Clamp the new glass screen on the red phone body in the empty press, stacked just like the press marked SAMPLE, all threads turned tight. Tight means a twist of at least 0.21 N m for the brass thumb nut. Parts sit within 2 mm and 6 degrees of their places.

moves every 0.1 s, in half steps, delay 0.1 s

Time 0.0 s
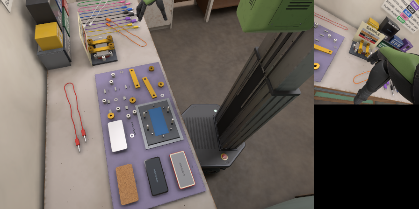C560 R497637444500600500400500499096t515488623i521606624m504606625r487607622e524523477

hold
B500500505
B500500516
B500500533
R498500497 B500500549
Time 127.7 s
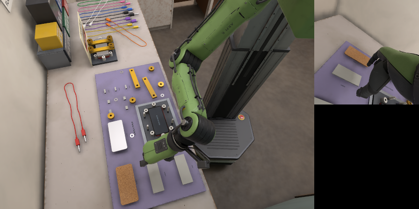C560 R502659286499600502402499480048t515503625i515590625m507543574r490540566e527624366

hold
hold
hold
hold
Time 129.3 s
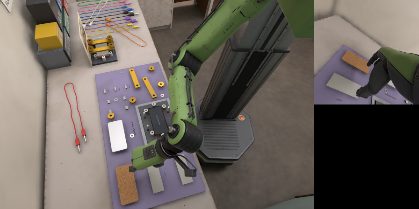C560 R492661282498600502402498481048t515503625i515590625m507543574r490540566e526623361

R429538466498494501500
R442536472498494501500
R458528481497494499500
R477516491
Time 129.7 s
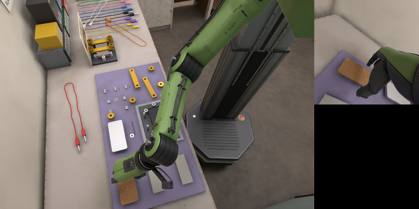C560 R479669276498600502403498477048t515503625i515590625m507543574r490540566e526619353

hold
R498498501498500501500
hold
hold
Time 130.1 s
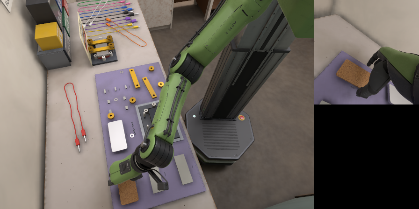C560 R477670275497600501403498476048t515503625i515590625m507543574r490540566e526619352

hold
R500512493499498498500
R499524488499496496500
R499530488
R498526494499496498500
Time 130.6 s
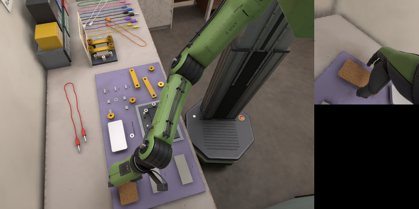C560 R477672274499600500403499475048t515503625i515590625m507543574r490540566e527619350

hold
R501504502
hold
hold
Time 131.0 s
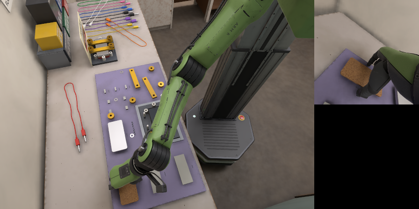C560 R477676273499600500404499474048t515503625i515590625m507543574r490540566e528619349

Rt500503500i500495500
Rt500504500i500494500
Rt500504500i500494500
Rt500504500i500494500
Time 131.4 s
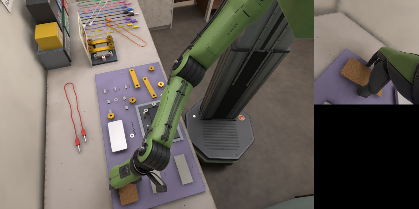C560 R477676273499600500404499474043t515506625i515585625m507543574r490540566e528619349

Rt500504500i500495500
Ri500495500
Rt500503500i500499500
Ri500496500
Rt501507500i501492500m500500497r500500498
Rt501507500i501491500r500500497
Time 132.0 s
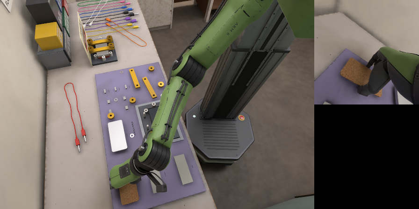C560 R477676273499600500404499474037t515509625i515580625m507543574r490540566e528619349

Rt501509499i501491499m500500497
Rt500510499m500500497r500500497
Ri500491499m500500497r500500497
Rm500500497
Rm500500497r500500497
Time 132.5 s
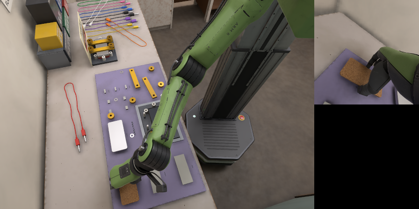C560 R477676273499600500404499474036t515510624i515579625m507543569r490540562e527619349

hold
R500492500500502500500t500509500m500500497r500501497
R500482500500504500500
R500466500501506502500
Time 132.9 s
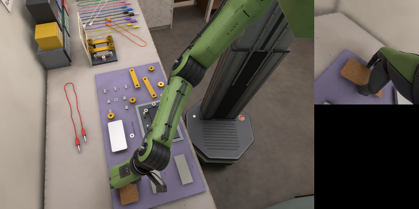C560 R477675273499600500403499474036t515510624i515579625m507543565r490541558e527619349

R502454499501506502500i501491499m500501498r500501499
R502440499501508502500
R500436500501510502500
R500456500m500501499r499501499
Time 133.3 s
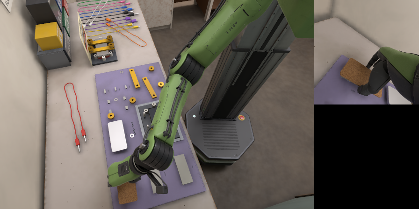C560 R477665273498600500402498480037t515510624i515579625m507544563r490542557e526617349

R501484502
hold
hold
R500500500
hold
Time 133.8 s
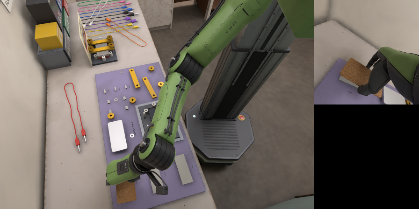C560 R477661273498600501402498481037t515510624i515579625m507545562r489543556e525616349

B497500500
B487500501
R501498502500500500500 B473500503
B459500504
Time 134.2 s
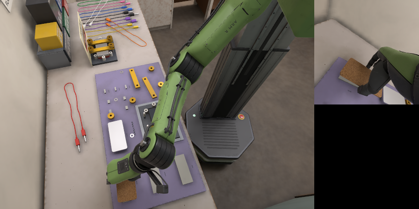C560 R477662275498600501402498481037t515510624i515579625m507545562r489543556e525616351

B448500504
B440500505
B437500506
B437500507
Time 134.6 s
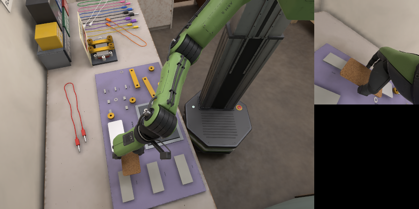C560 R479661296498600501402498480037t515510624i515579625m507545562r489543556e526616369

B440500506
B447500506
B458500504
B472500503
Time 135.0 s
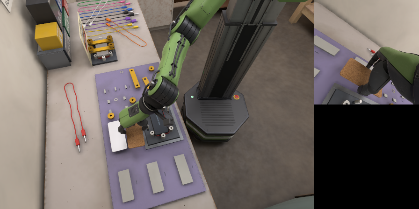C560 R482660318498600501402498478037t515510624i515579625m507545562r489543556e527616393

B487500501
R500504493
hold
hold
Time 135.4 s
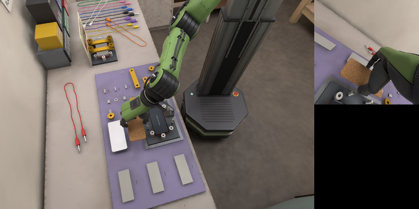C560 R482661322498600501403498478037t515510624i515579625m507545562r489543556e527616400

hold
R506494505
R515494507
R525492512500502500500
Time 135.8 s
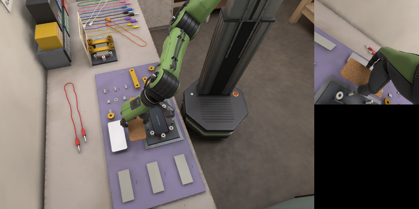C560 R483660322498600501402498478037t515510624i515579625m507545562r489543556e527616400

R537490518
R554490529
R569498537499500498500
R572520538498496497500
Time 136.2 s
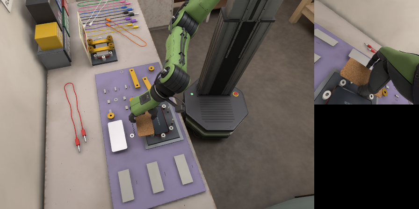C560 R491659327497600500402497479037t515510624i515579625m507545562r489543556e527619405

R563538532498490497500
R544546521499490496500
R524538510499494496500
R511524502
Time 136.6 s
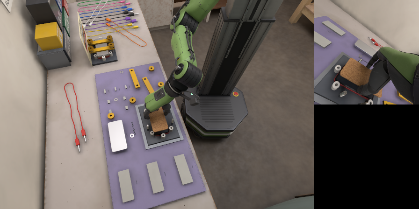C560 R502665333499600499403499474037t515510624i515579625m507545562r489543556e530624414

hold
hold
hold
R502504499
R502506496501500497500
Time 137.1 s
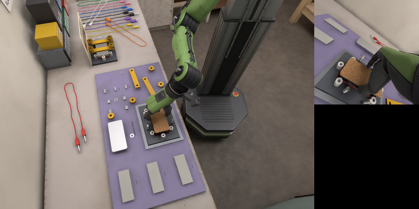C560 R503668333500600499404500473037t515510624i515579625m507545562r489543556e531625415

hold
R501500497
R500500500
hold
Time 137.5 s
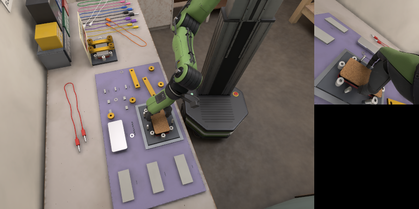C560 R504669333501600499404501473037t515510624i515579625m507545562r489543556e531626414

hold
R500500500
hold
R500502500
R500504500
R500506500
R500506500
R500506500
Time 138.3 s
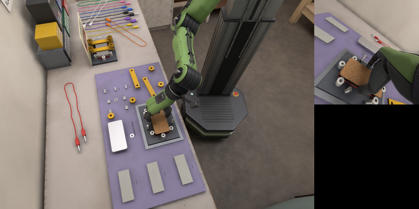C560 R504669332501600499404501473037t515510624i515579625m507545562r489543556e531626414

hold
R501502502
hold
R500500500
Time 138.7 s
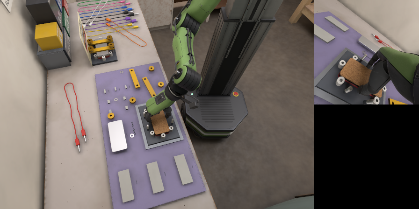C560 R504670333502600499404501473037t515510624i515579625m507545562r489543556e532626415

Rt499509499r500501500
R500500500
R500504500
R500510500
hold
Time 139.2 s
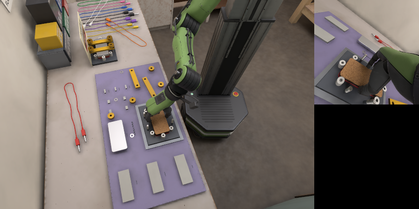C560 R503671333502600499404501473037t514510624i515579625m507545562r489543556e532626415

R500502500500500500500
R500500500
hold
hold
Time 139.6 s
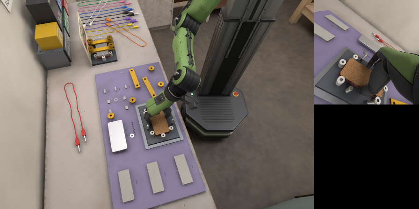C560 R503672333502600499404502473037t514510624i515579625m507545562r489543556e532626415

hold
R502500499
hold
Rt501509500
R502500499
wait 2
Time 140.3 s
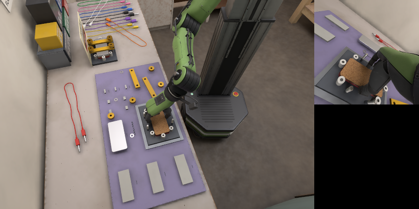C560 R503672332502600499404502473037t514509624i515579625m507545562r489543556e532626415

Rt501507500i501493500
Rt500502500i500498500
Rt500499500i500501500
Rt500498500i500502500
Rt500497500i500503500
Rt500496500i500504500
Rt500494500i500509500m500499505r500498504
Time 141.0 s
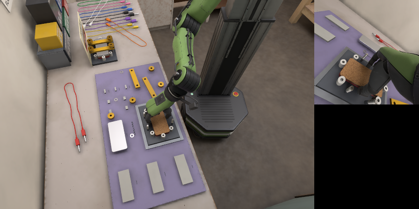C560 R504672332502600499404502473041t514507624i515581626m507545562r489543556e532626414

Rt501497500m500498507r501497506
Rm500499508r501497507
Rm500500506r500499505
Rm500500505r500500504
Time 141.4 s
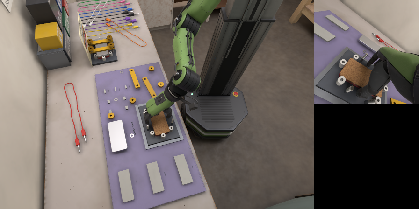C560 R504672332502600499404502473048t514503624i515590626m507543569r490540561e532626414

hold
Rr500500502
hold
hold
R500492500
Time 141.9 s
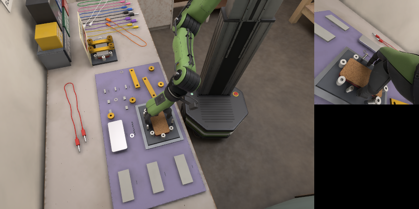C560 R504672332502600499404502473049t515503624i515590626m507543574r490540566e532626414

R500484500498502501500
R500472500498504501500
R500464500501506502500
R502450499501508502500
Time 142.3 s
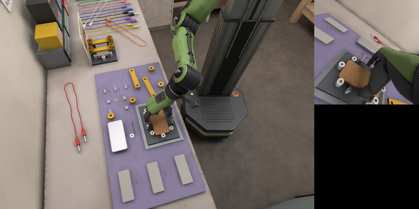C560 R504668333501600498403501475049t515503624i515590626m507543574r490540566e531626414

R502444499501508502500
R500462500
R500486500501502502500
hold
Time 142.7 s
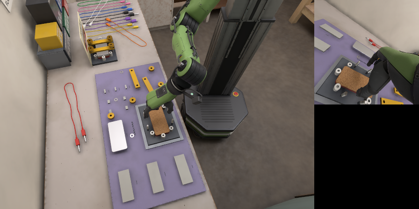C560 R504659332500600499402500479049t515503624i515590626m507543574r490540566e530624412

R500500500500500500500
B501500499
B510500490
B525499473
R498502497 B539498456
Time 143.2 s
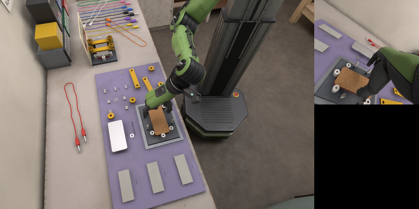C560 R502659333500600499402500481049t515503624i515590626m507543574r490540566e529624411

R497506492 B547498449
B545498453
B534499464
B516500482
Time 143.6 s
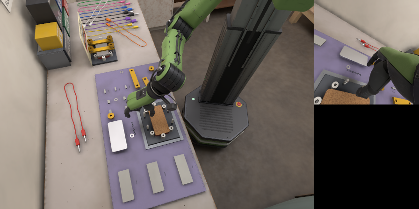C560 R485660331500600500400500495049t515503624i515590626m507543574r490540566e524624407

hold
R505494507
hold
hold
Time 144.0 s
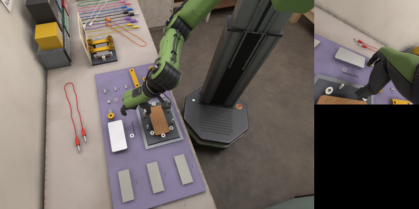C560 R483659332500600499400500496049t515503624i515590626m507543574r490540566e522624406

hold
hold
hold
hold
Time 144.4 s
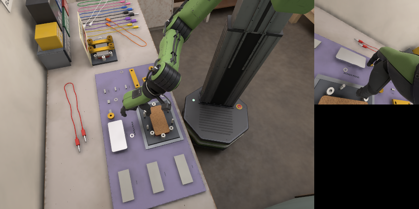C560 R483659332500600499400500496049t515503624i515590626m507543574r490540566e522624406

hold
hold
R494502495500498500500
R486502490500496500500
